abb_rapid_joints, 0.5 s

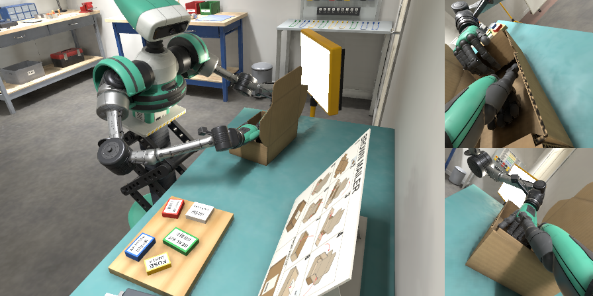R joints 59 43 -46 93 112 -62 -60, 527 -60 34, 6 46 -89, 6 89 46, 0, tips 55 104 74, 21 54 124, 4 66 126, -12 49 117, -31 53 108. L joints 59 32 -42 90 88 -80 -53, 522 59 -14, 2 -12 -99, 4 99 -12, 0, tips 57 -103 75, 21 -34 86, 5 -33 89, -9 -31 86, -23 -32 79. Torso joints 188. Base. Camera 972 -897 616, -48 70 -53, 84 54 -5
T_ROB_R: MoveAbsJ [58.9,43.4,-45.6,93.2,112.4,-61.9,-59.6], vmax, fine, tool0;
T_ROB_R: g_MoveTo 0.0;
T_ROB_R: Set_thumb [55.4,104.1,73.9];
T_ROB_R: Set_index [21.3,53.7,124.2];
T_ROB_R: Set_middle [3.7,65.6,126.1];
T_ROB_R: Set_ring [-12.0,48.9,117.0];
T_ROB_R: Set_little [-31.4,52.7,107.8];
T_ROB_L: MoveAbsJ [59.0,31.6,-42.3,89.8,87.6,-80.4,-53.1], vmax, fine, tool0;
T_ROB_L: g_MoveTo 0.0;
T_ROB_L: Set_thumb [56.9,-103.2,74.6];
T_ROB_L: Set_index [20.8,-33.9,86.1];
T_ROB_L: Set_middle [4.6,-33.0,89.2];
T_ROB_L: Set_ring [-9.0,-31.1,86.1];
T_ROB_L: Set_little [-23.2,-31.7,79.0];
Set_torso [187.5];
Set_base [0.0,0.0,0.0];

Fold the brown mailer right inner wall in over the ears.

T_ROB_R: MoveAbsJ [64.2,43.0,-51.8,92.5,104.1,-64.6,-53.5], vmax, fine, tool0;
T_ROB_R: Set_index [21.1,53.0,124.1];
T_ROB_R: Set_middle [3.7,65.6,126.2];
T_ROB_R: Set_ring [-11.3,43.2,114.3];
T_ROB_R: Set_little [-32.0,51.7,107.0];
T_ROB_L: MoveAbsJ [58.4,30.9,-43.2,87.6,87.2,-80.3,-54.2], vmax, fine, tool0;
T_ROB_L: Set_thumb [56.5,-103.1,75.2];
T_ROB_L: Set_index [15.6,-25.0,83.3];
T_ROB_L: Set_middle [6.4,-38.8,97.9];
T_ROB_L: Set_ring [-9.2,-30.4,84.8];
T_ROB_L: Set_little [-22.5,-31.9,79.4];
Set_torso [186.5];
Set_base [0.1,0.1,0.0];
